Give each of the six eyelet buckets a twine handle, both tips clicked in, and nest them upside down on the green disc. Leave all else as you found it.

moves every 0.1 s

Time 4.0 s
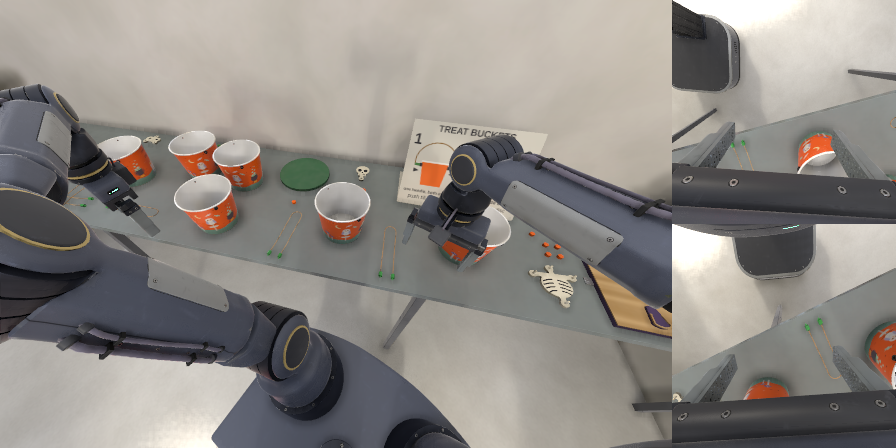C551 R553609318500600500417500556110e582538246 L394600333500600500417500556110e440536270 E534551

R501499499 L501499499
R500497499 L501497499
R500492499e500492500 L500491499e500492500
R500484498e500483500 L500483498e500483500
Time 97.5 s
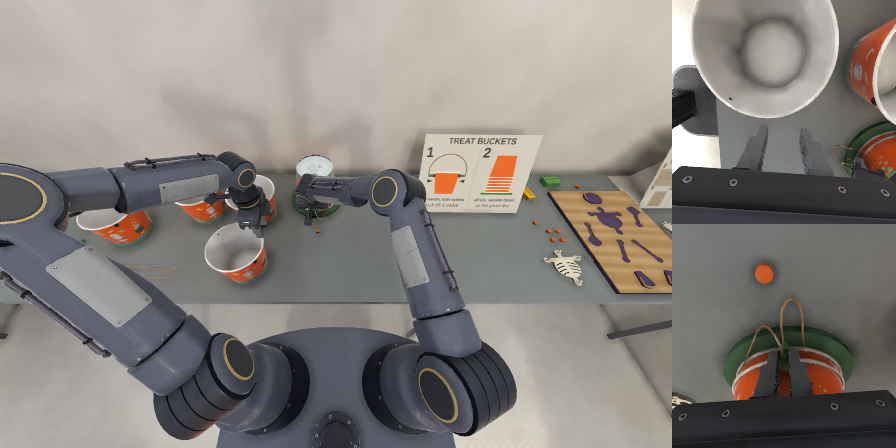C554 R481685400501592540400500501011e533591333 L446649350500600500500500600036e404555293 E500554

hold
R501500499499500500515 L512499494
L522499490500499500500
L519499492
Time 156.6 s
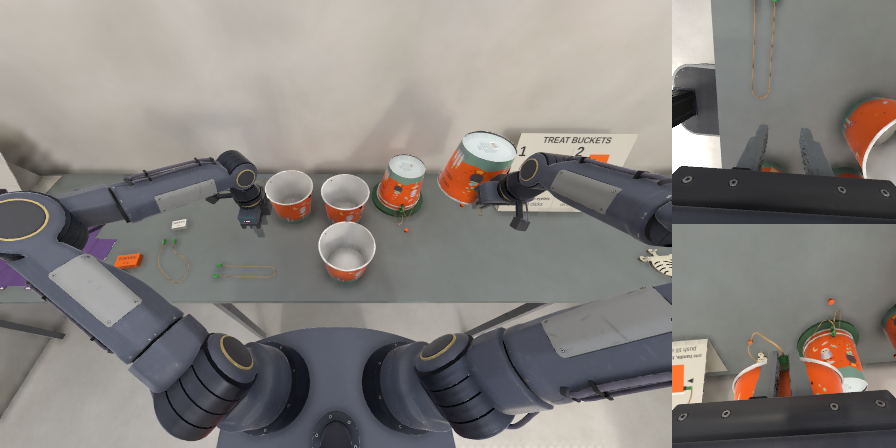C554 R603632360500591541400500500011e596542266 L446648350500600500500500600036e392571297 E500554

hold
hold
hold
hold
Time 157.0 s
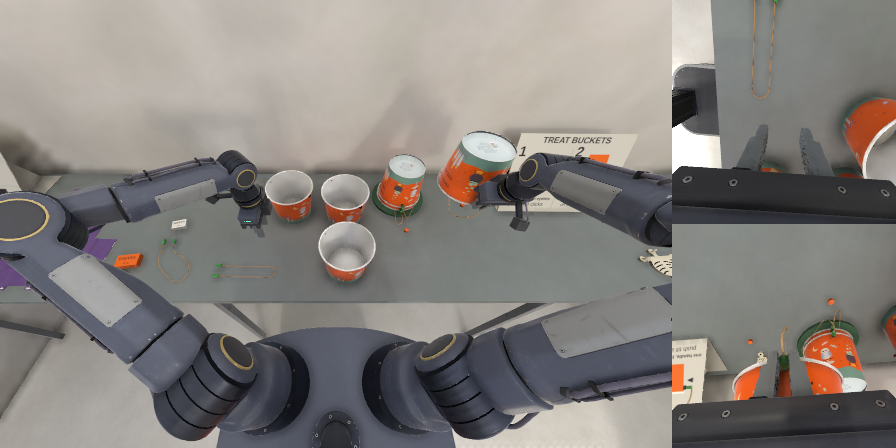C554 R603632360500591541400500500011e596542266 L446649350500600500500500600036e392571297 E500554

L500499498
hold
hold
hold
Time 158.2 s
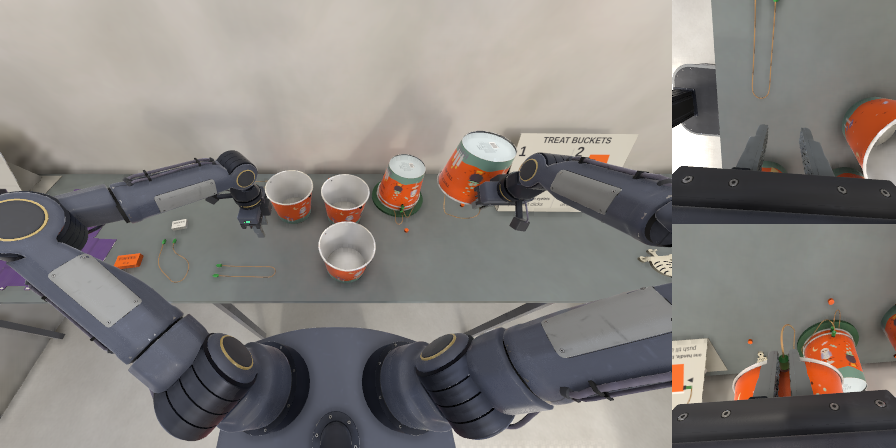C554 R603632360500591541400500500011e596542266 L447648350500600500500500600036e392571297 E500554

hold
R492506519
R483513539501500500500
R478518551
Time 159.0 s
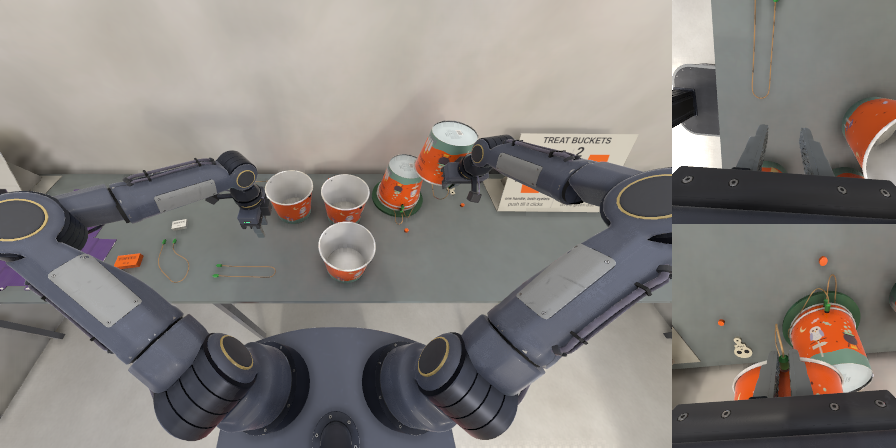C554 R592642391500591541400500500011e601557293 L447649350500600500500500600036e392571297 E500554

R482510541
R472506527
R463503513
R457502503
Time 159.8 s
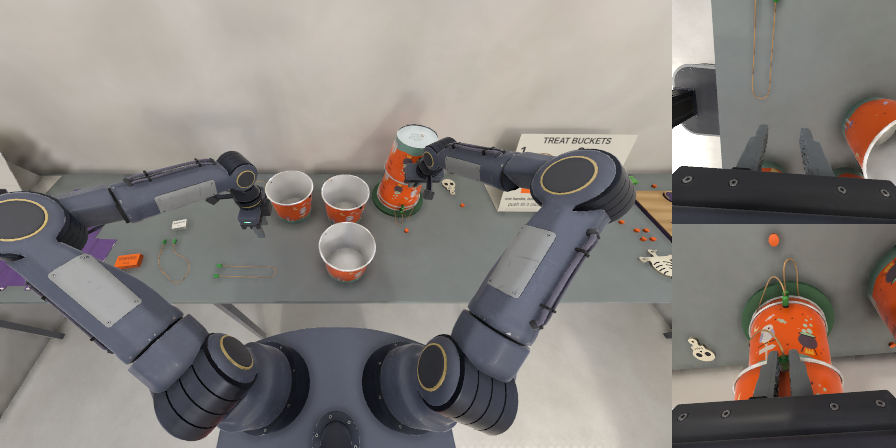C554 R569654401500591542400500500011e590563310 L447649350500600500500500600036e392571297 E500554

R498542498
R500545497
R499541498
R499534498
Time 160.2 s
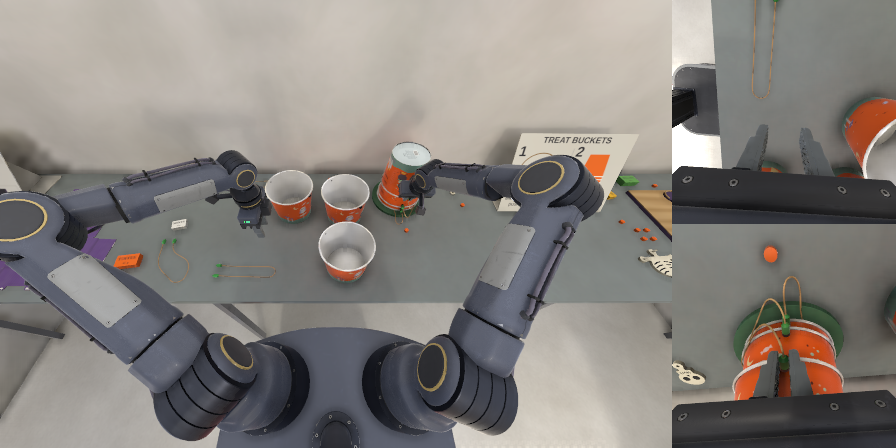C554 R568672401500591542400500500011e590571316 L447648350500600500500500600036e392571296 E500554

R499526498
R500518498
R500514498
R500507499
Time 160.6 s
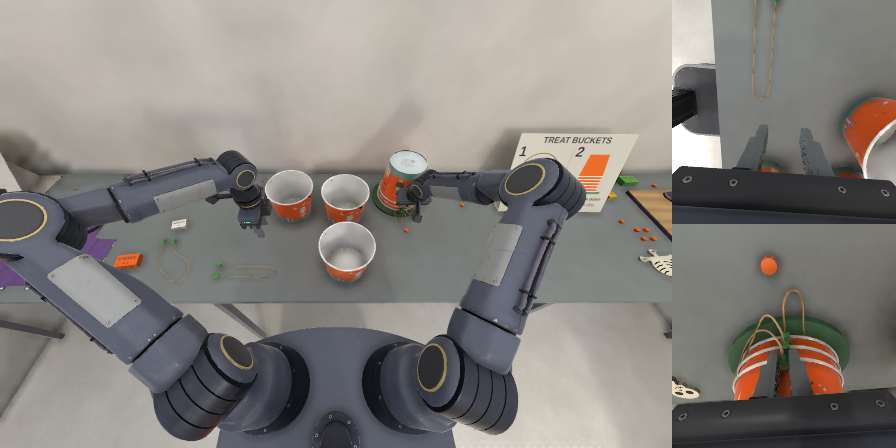C554 R568680400500591542400500500011e588575319 L447648350500600500500500600036e392571296 E500554

hold
hold
hold
R500500499500500500515 L489499498500492500500
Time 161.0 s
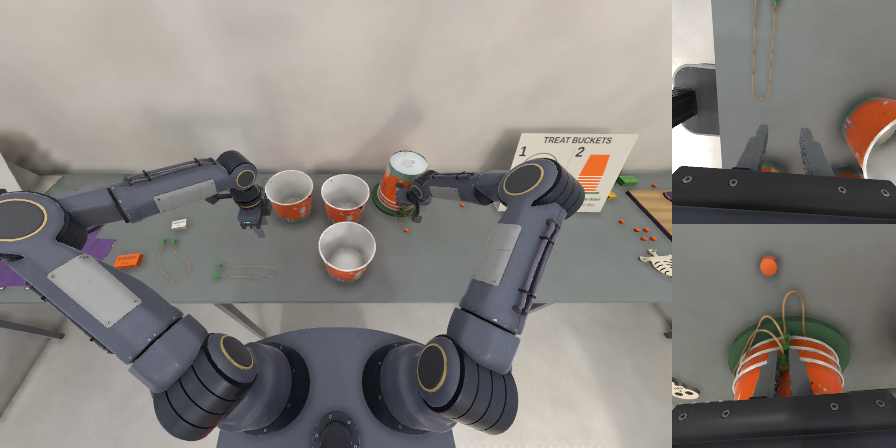C554 R568680400500591542400500500011e588575319 L446648350500600500499500600036e392571297 E500554

L478499498500485500500
L473499497501481500500
R500498497 L473500497500480500500
R501489487 L472500497500480501500e493496485
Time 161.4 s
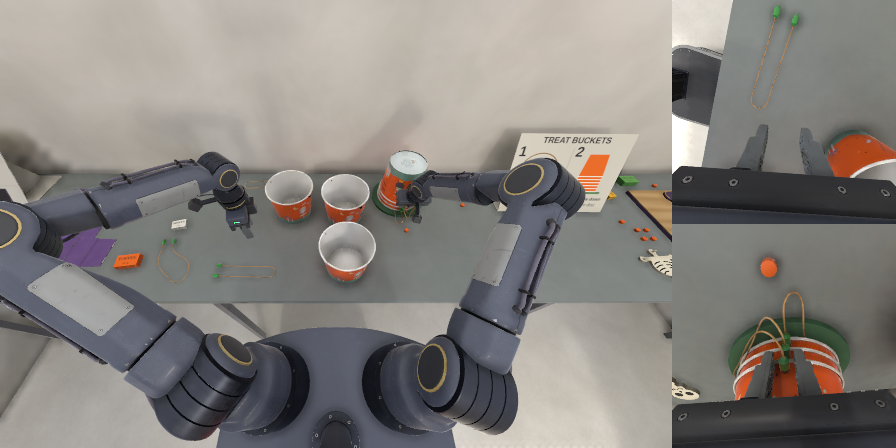C554 R568679399500591542400500500026e588575319 L435648349500600500472500596036e390568290 E500554

R500479476500500500512 L472499498500481501500
R496473467499497499500 L473499497500481500500
R491473463498493498500 L473499497500481500500
R485473459496488496500e504473474 L472499497500481500500
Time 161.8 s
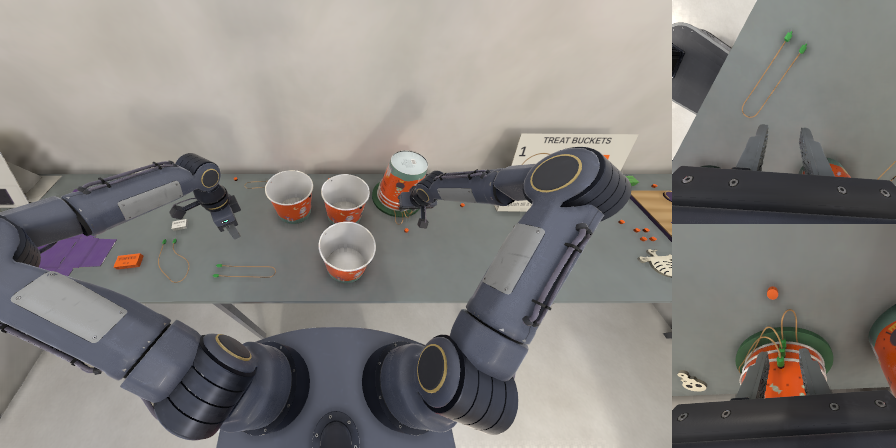C554 R566669386499591541400502494034e589563311 L424649348500600500447500585036e388566284 E500554

R479474456495484494500e502475474 L473499497500481500500
R476474455495481493500 L473500497500480500500
R475474454495480493500 L472499498500480500500
R476474454494481493500 L473499497500481501500
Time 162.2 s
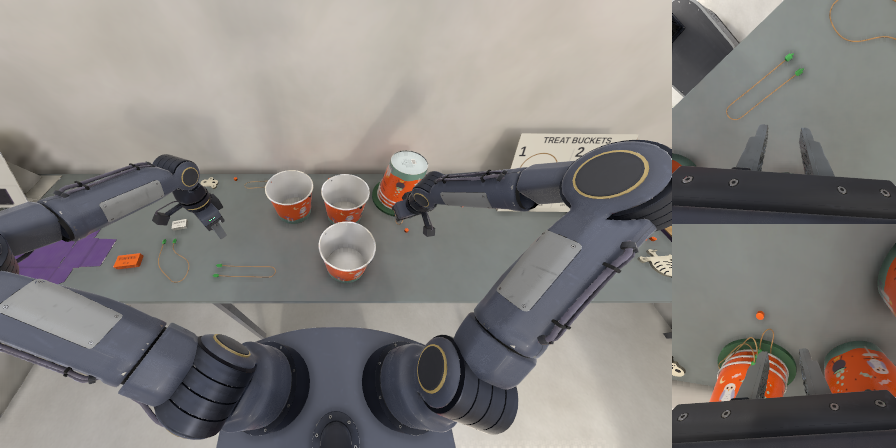C554 R557659368499594534406510468034e589552300 L413648348500600499426501567036e387564279 E500554

R476475455494482493500 L474499497501481501500e497499491
R476475455494481493500 L474499498501481500500
R477476457494482494500 L474499498500482500500
R486485473496488496500 L484499498500489500500
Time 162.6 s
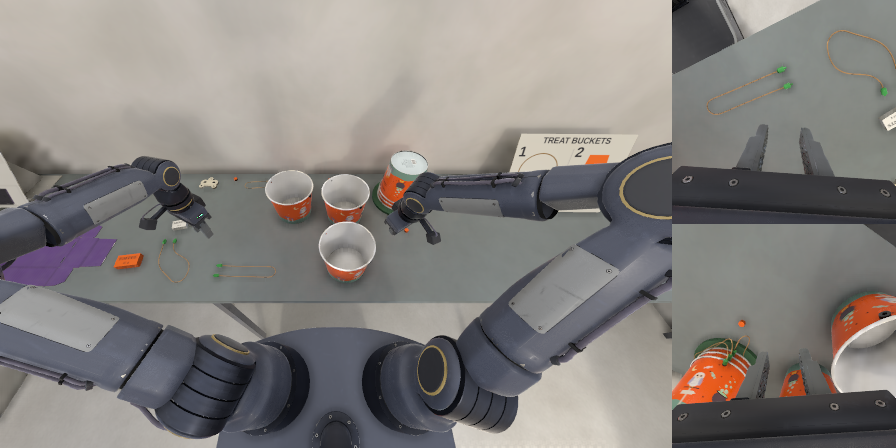C554 R548649351500596527418515445034e587544289 L402649347500600500411500546036e386564275 E500554

R494494488
hold
hold
R501499500
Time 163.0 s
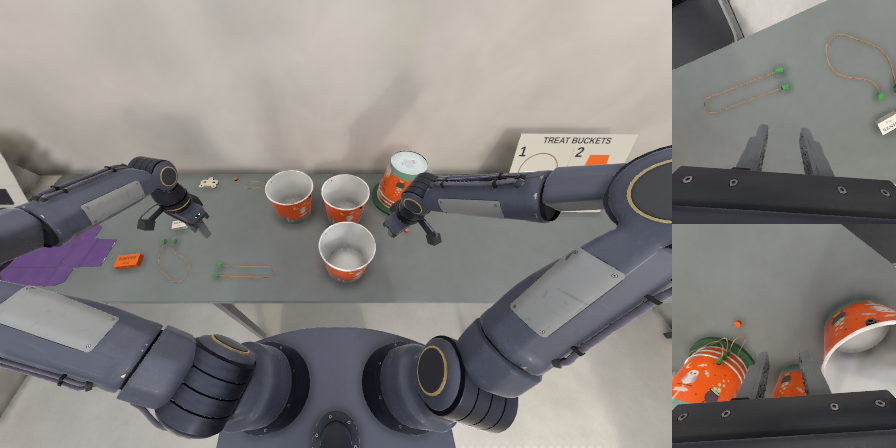C554 R547649350500597526419515443034e586543287 L402649347500600500410500544036e386563275 E500554

hold
hold
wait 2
B500503500
B500513499
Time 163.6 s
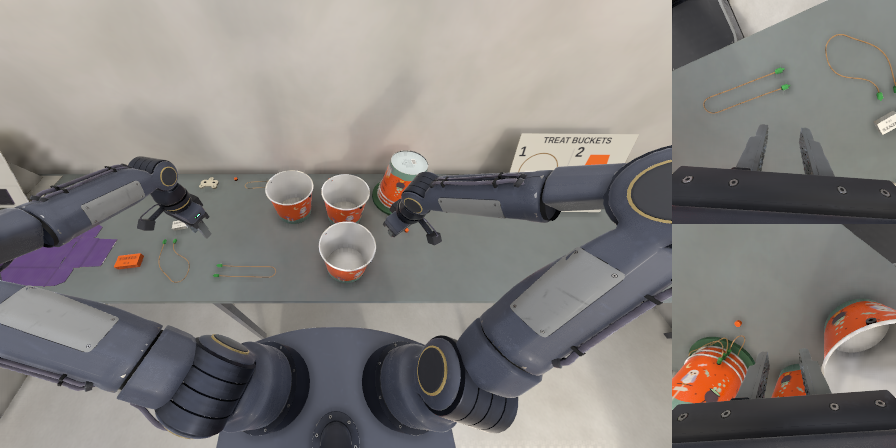C554 R547648350500597526419515443034e586543287 L402648347500600500410500545036e386563275 E500554

B501528499
B502543498
B502553498
B502560497
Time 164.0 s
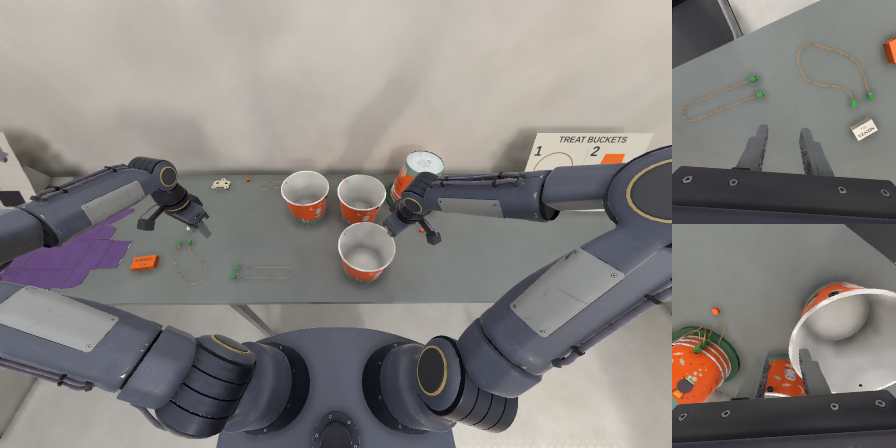C554 R547648350500597526419515443034e589543287 L402649347500600500410500545036e389563275 E500554

B502562497
B503562497
B502555498
B502545499
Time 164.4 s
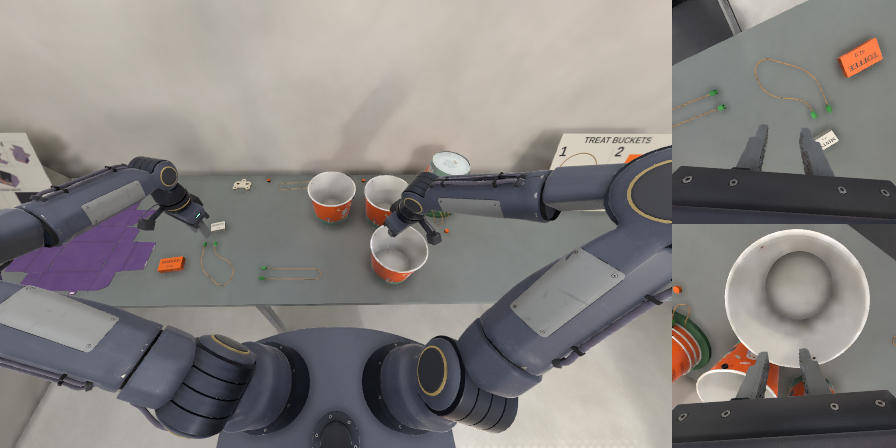C554 R547648350500597526419515443034e590543287 L402649347500600500410500545036e390563275 E500554

B501533499
L503498499 B501517499
hold
hold
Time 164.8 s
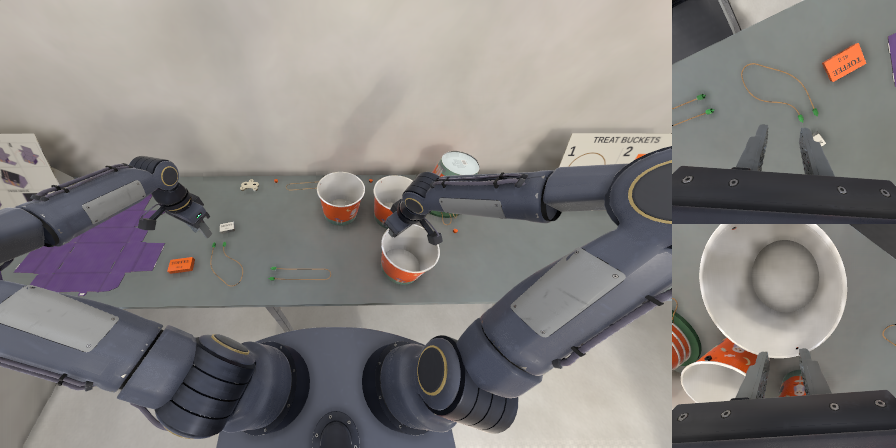C554 R547648350500597526419515443034e587543287 L403648347500600500411500545036e387563275 E500554

hold
hold
hold
hold
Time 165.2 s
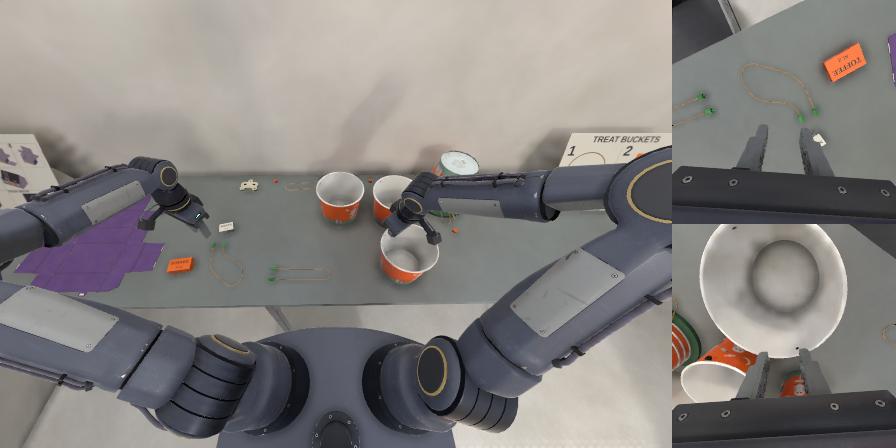C554 R547648350500597526419515443034e586543287 L402649347500600500410500545036e386563275 E500554

hold
R481507495499495499491 L501499499500492500489
R460514491497490499500 L501499499500485500500
R448517489497487498500 L500499500500481500500
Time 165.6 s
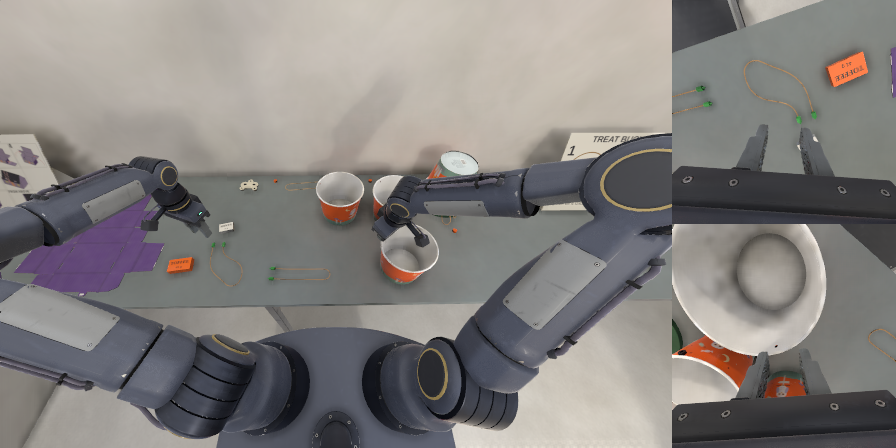C554 R536652348499597523425514436033e584545293 L402649347500600500405500532030e387563275 E500554

R449516490497487498500 L500499500500480500500
R450517489497487499500 L500499499500480500500
R450517488496486499500 L501499499500481500500
R450517489497487499500e471519532 L501499499500481500500e502499501
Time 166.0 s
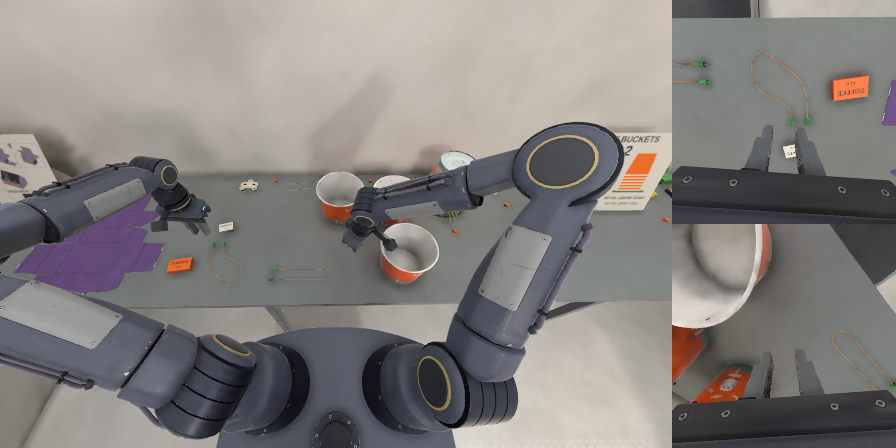C554 R515659344498598518439513422025e573550306 L402649347500600500400500505025e389560276 E500554

R451517489497487499500 L501499499500481500500
R451517489497487499500 L501499499500481500500
R450517489497487499500 L501499499501481500500
R451516489497487499500 L501499499501481500500
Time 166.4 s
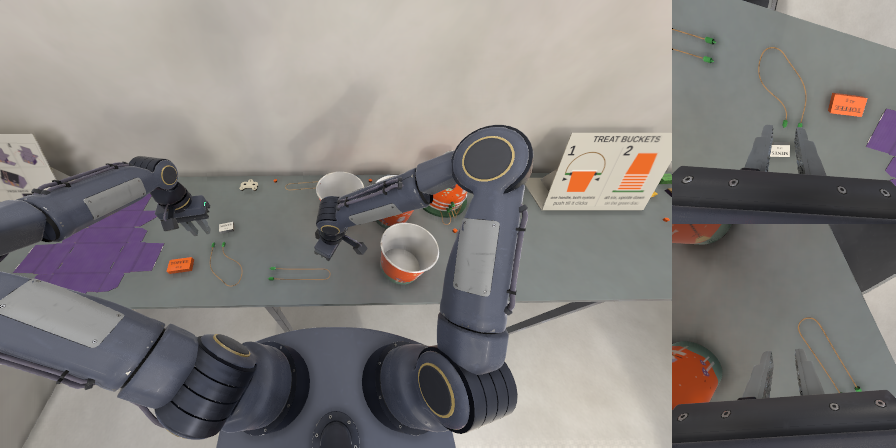C554 R495666340497599513454510412025e559558317 L402648347500600500403500477025e390559276 E500554

R450517488496487499500 L502499499500480500500
R451517489497487499500 L501499500500481500500
R450517489497487499500e459528515 L501499500500481500500e501500503
R451516489497487499500e460530512 L501499499500481500500
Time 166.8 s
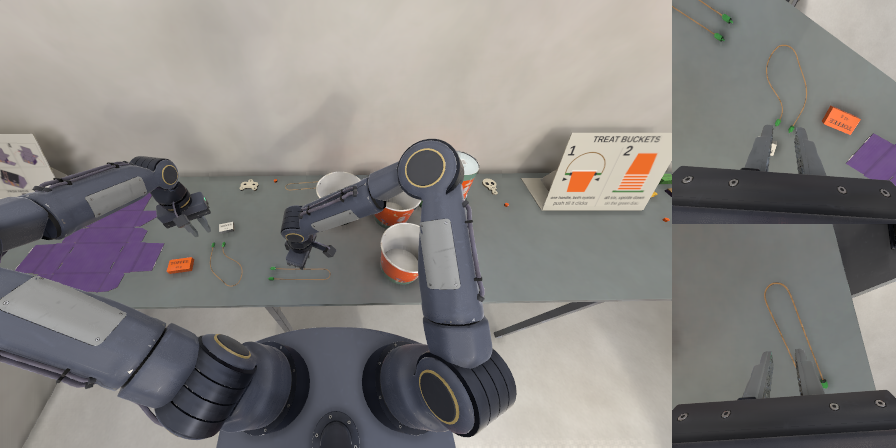C554 R474674335497600507471506404025e541568324 L402648348500600500413500451025e392558276 E500554

R452516489497487499500e460530509 L501499499500481500500
R452516490497487499500e457530504 L502499499500481500500
R451516490497487499500e457532501 L501499499500481500500
R451517489497487499500e457534497 L501499499500481500500
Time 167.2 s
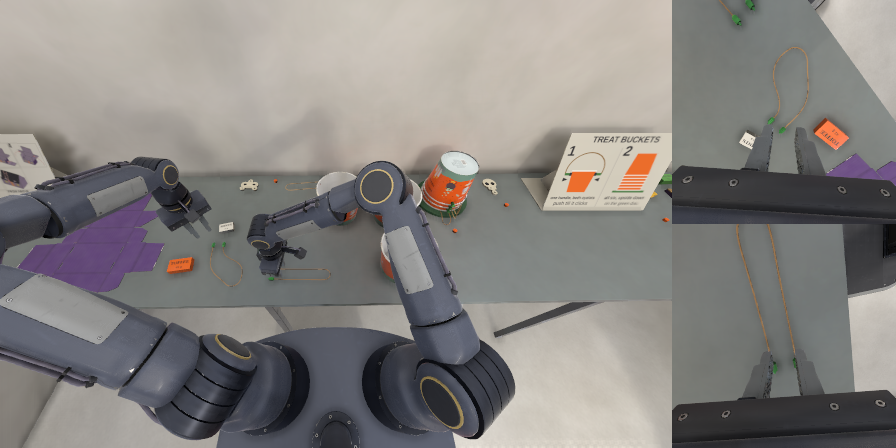C554 R454681332499600502490502401025e524581326 L402649348500600500429500429025e393557277 E500554

R455516489497488499500e460532494 L501498500500482500500
R472510493499492499500e473521494 L502499499500488500500
R489503497500497500500 L501499499
hold
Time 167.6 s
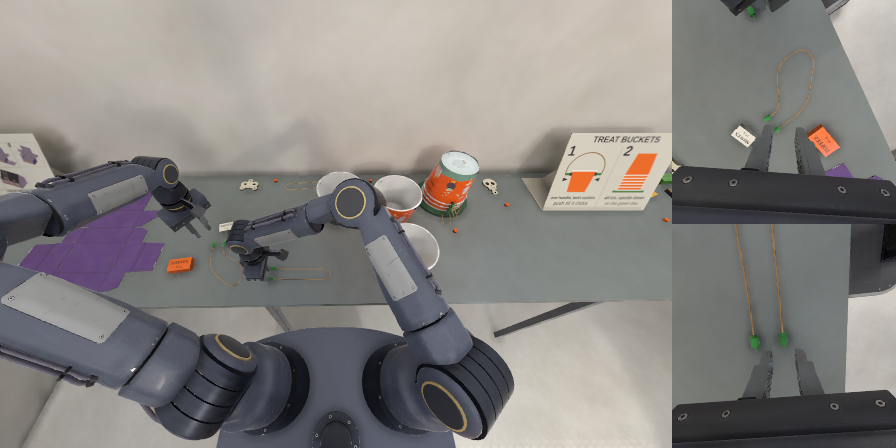C554 R444684329500600500499500400025e513590325 L402648348500600500440500420025e394556277 E500554

hold
L501499499
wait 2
R501499500
hold
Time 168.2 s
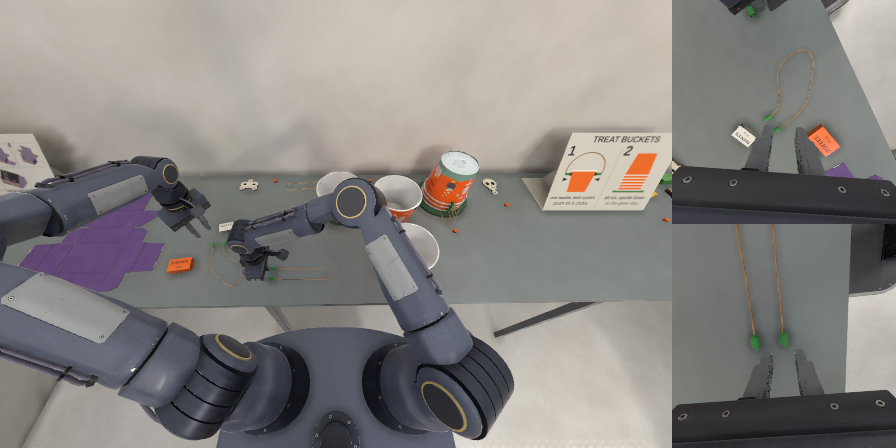C554 R444684330500600500499500400025e513589325 L402648348500600500440500420025e394556277 E500554

hold
hold
R507510499500502500500 L501499499500492501500
R513519500500503500500 L501499499500485501500
R513522500 L502499500500481500500
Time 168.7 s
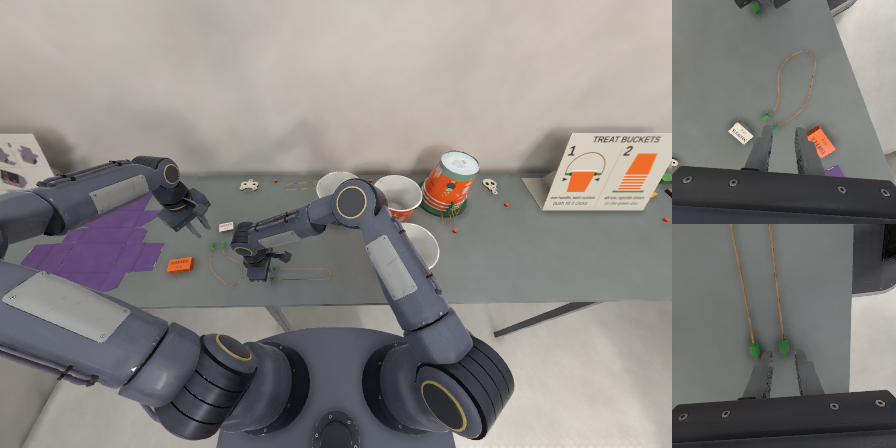C554 R446688330500600500497500400025e514591325 L402648348500600500448499415025e395555278 E500554

R509517500 L501499500500482500500
R504511498 L501499499501488500500
L501499499501495500500
hold
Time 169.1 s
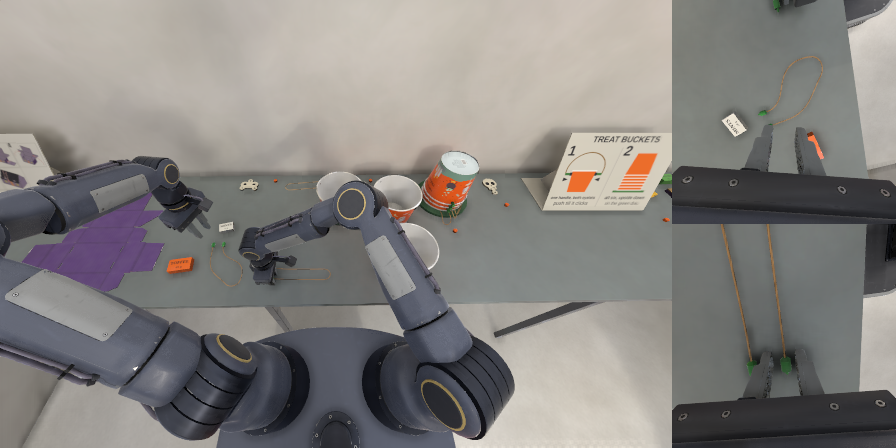C554 R448693330500600500496500400025e514593326 L403649348500600500464500407025e396554278 E500554

R501499500500500500475
hold
hold
hold
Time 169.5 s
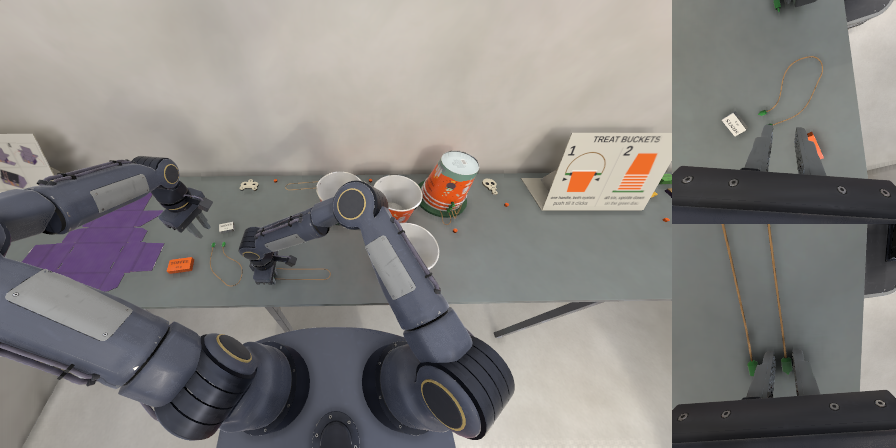C554 R448693330500600500496500400012e515593326 L402649348500600500464500407025e396554278 E500554

hold
hold
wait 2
R508481499
R517464499 L504501498
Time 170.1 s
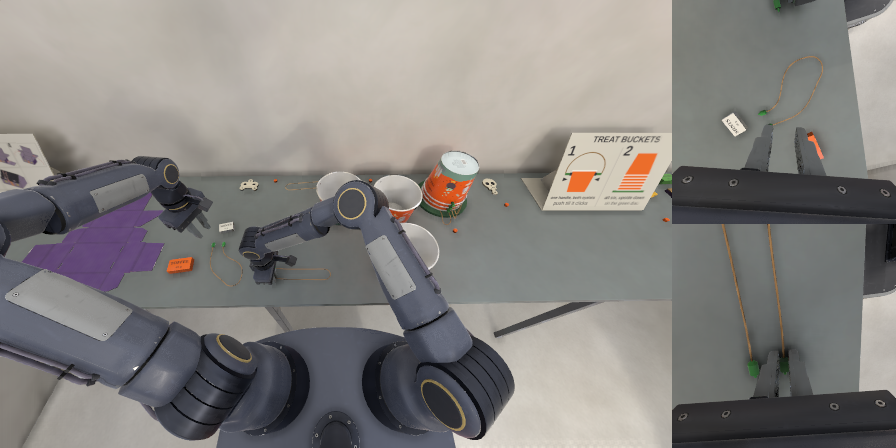C554 R449691330500600500496500400010e516591326 L403649348500600500464500407025e396554278 E500554

R529459499 L517512495500496500500
R539466499500499500500e539471504 L532525492500492500500e499506512
R543470499e542474503 L539532491500490500500
R544469499 L542535491500489500500
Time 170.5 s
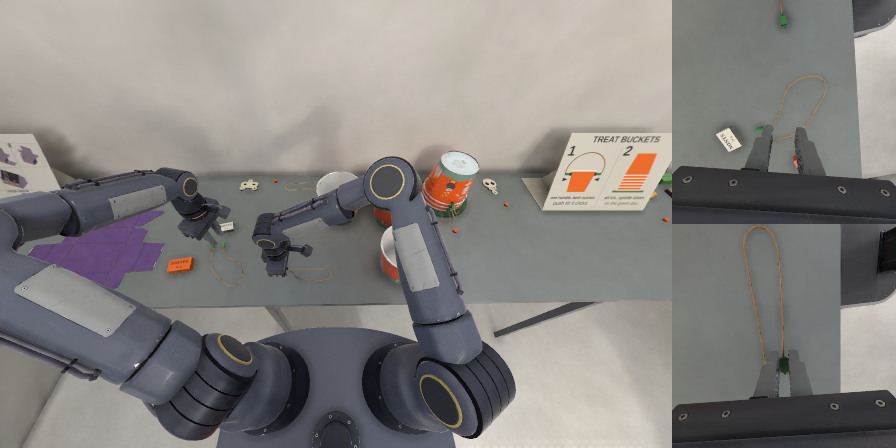C554 R463677330499600500497500400010e531578327 L413658346500600500472500404025e396556282 E500554

R543469499500499500500 L541534491500489500500
R543470499 L541534490500490500500
R544470499499499499500 L541534490501490500500
R544470499499498499500 L541533491501489500500e510515532
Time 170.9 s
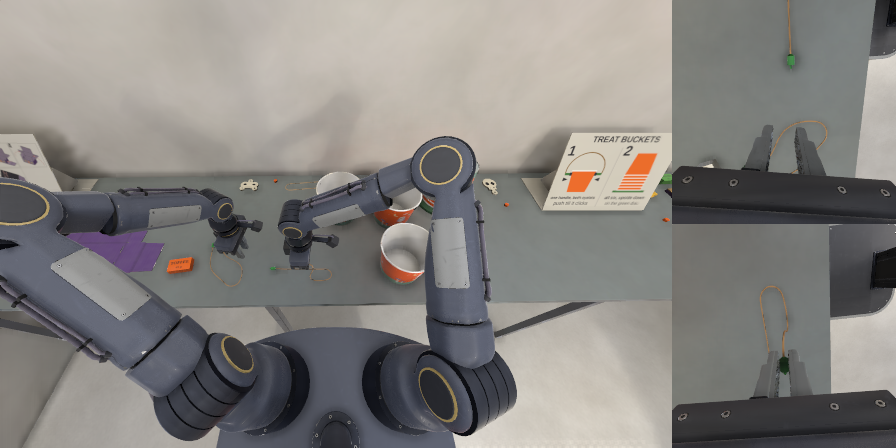C554 R480664330499600500498500400010e548566324 L429672342500600500487500401025e399560293 E500554

R544469499 L540533491500489500500
R540472499500499500500e541482483 L538531491500490500500
R526482499 L525520493500494500500
R511493499
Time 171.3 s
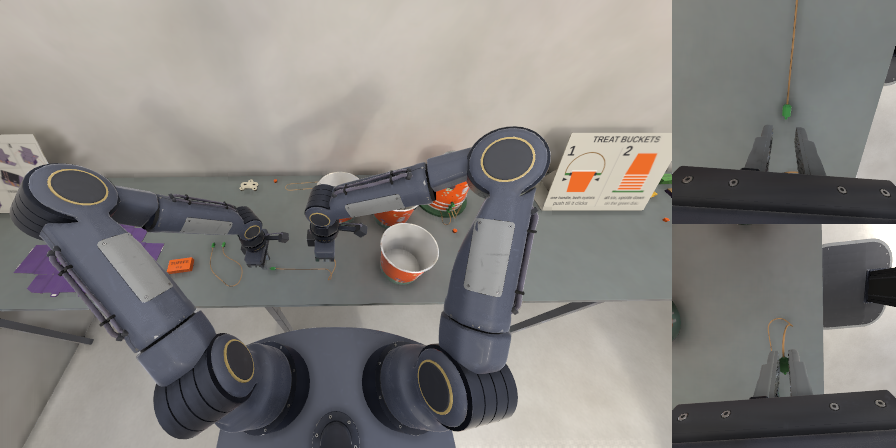C554 R495654330499600500500500400010e563559317 L443684339500600499500499400025e404566306 E500554

hold
hold
hold
hold
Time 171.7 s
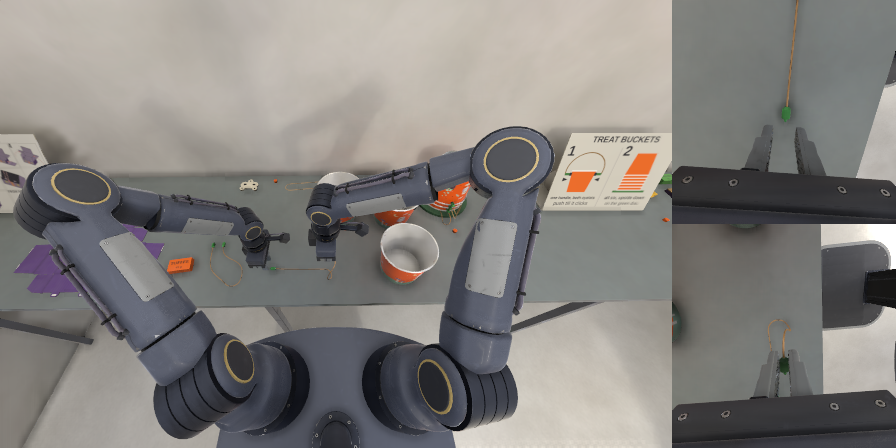C554 R495654330500600500500500400010e564559317 L443685339500600499500499400025e404566306 E500554

hold
L500499500
hold
hold
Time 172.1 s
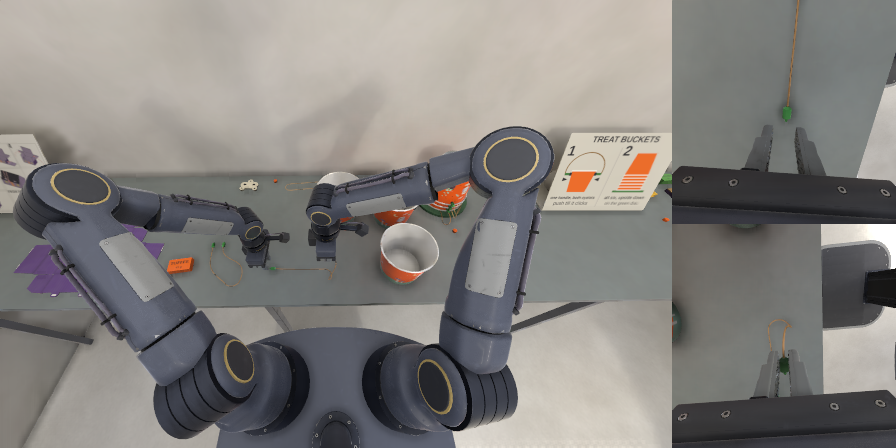C554 R495654330500600500500500400010e564559317 L443684339500600499500499400025e404566306 E500554

hold
hold
hold
hold
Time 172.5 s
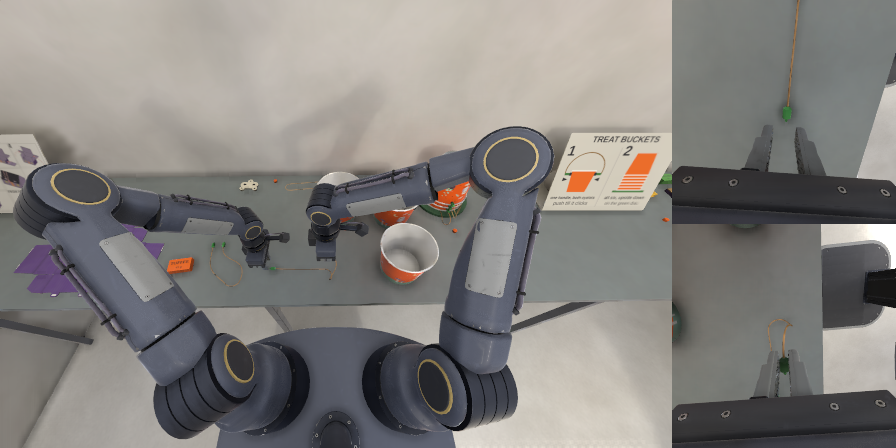C554 R495654330500600500500500400010e564559317 L443684339500600499500499400025e404566306 E500554

hold
hold
L509510498501502500500
L516519497501504500500
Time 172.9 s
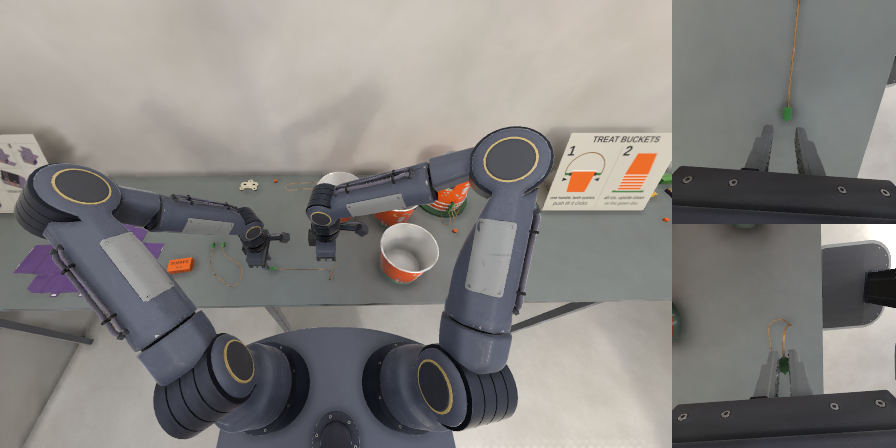C554 R495654330500600500500500400010e564559317 L444686339500600500499500400025e405567307 E500554

L516522497500504500500
L509518498
L504510499
L502503499
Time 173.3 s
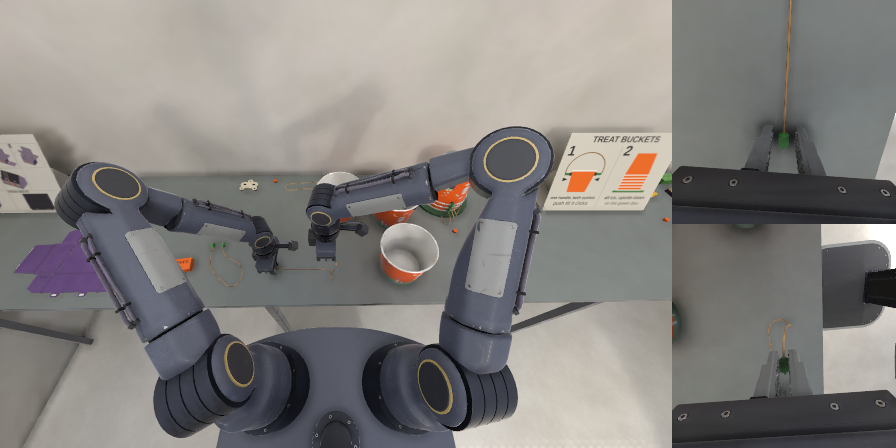C554 R495654330500600500500500400010e564559317 L448693338500600500496500400025e408572313 E500554

hold
L501499499500500500475
hold
hold
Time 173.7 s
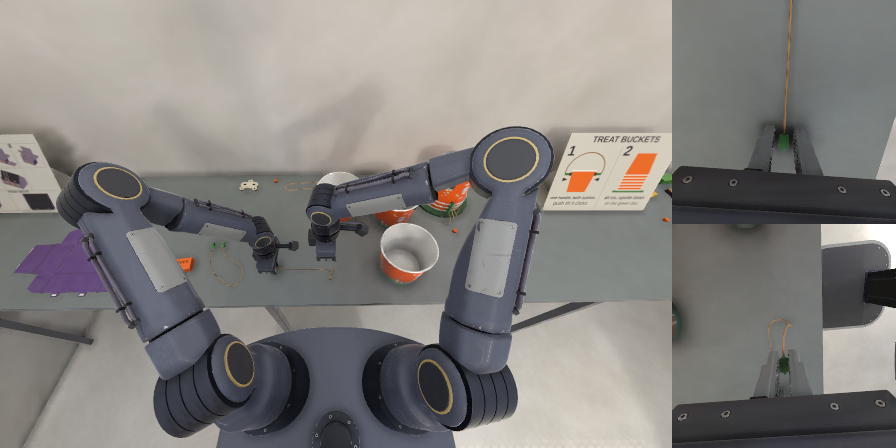C554 R495654330500600500500500400010e564559317 L448693339500600500496500400013e408572313 E500554

hold
hold
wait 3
L500500499
R502499500 L501489499500501500500e496496494
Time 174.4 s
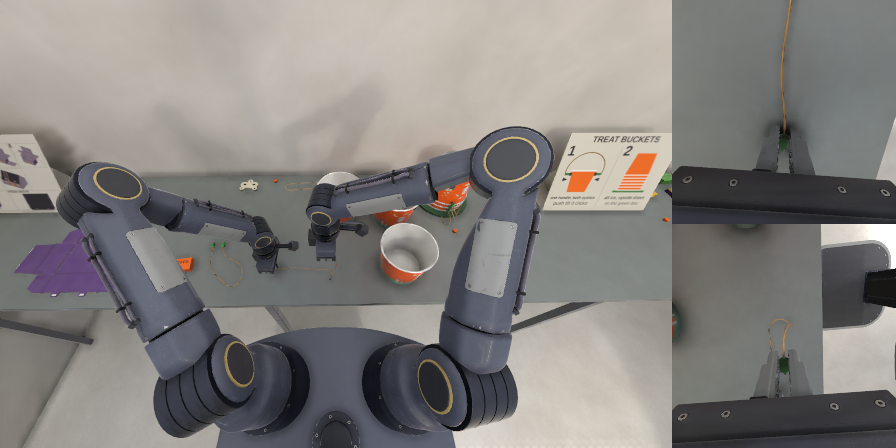C554 R495654330500600500500500400010e564559317 L448693339500600500496500400010e408572313 E500554

R505498501500499500500 L502470500500502500500e495484484
R507497501500498500500 L503464500500506500500e496479481
R509496501500498500500 L504474499500513500500e497487487
R508497502500498500500 L504487499500518500500e496497495
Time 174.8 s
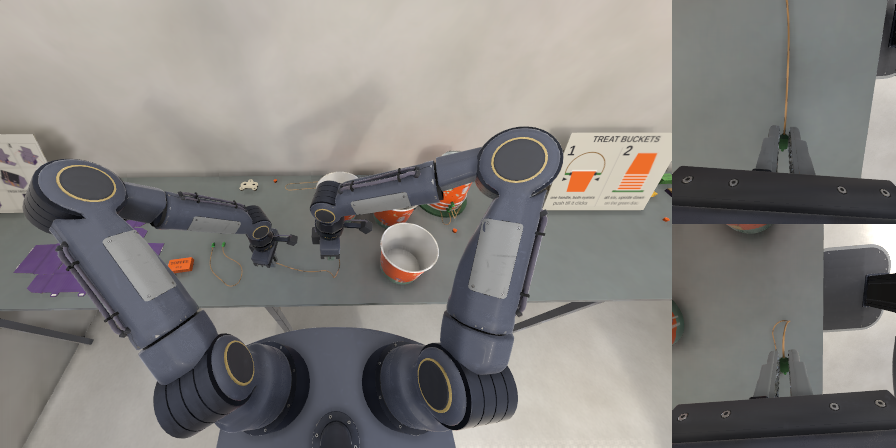C554 R498652331500600500502500400010e566558317 L449682339500600500483500401010e407566307 E500554

R508497502500498500500 L504491500500520500500
R508497502500498500500 L504491500500520500500
R508497501500498500500 L504491500500519500500
R508497501500498500500 L505491500500519500500
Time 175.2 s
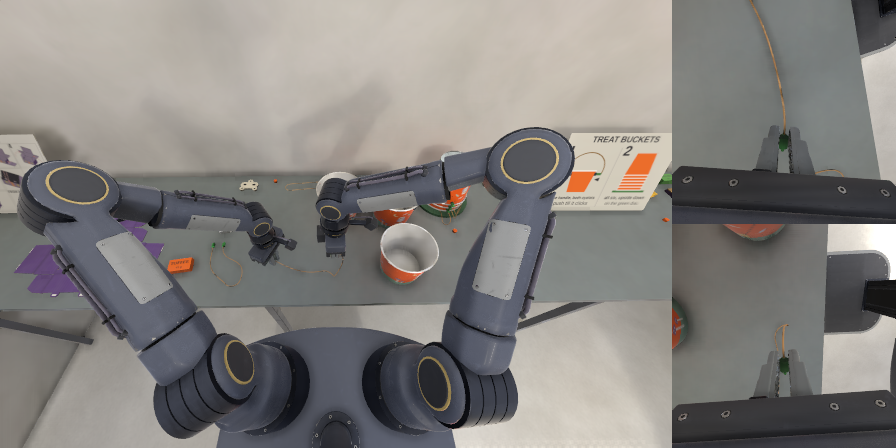C554 R501652332500600499505499400010e569558315 L451678339500600500456500410010e406565306 E500554

R508497501501498500500 L505491500500520500500
R508497502501498500500 L505491500500520500500
R508497502500498500500 L505491500500520500500e497502498
R508497502500498500500 L505491500500520500500e496503499
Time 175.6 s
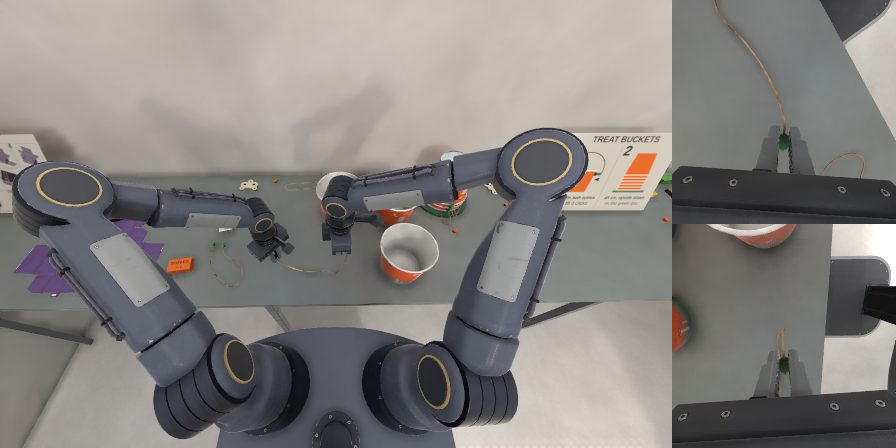C554 R504651333500600500508500400010e571557314 L453675340500600500432500426010e405565305 E500554

R508497502500498500500 L505491500500520500500e497502499
R508497501500498500500 L505491500500520500500e499500499
R508497501500498500500 L505491500500520500500e499501499
R508497502500498500500 L505491500500519501500e499501500
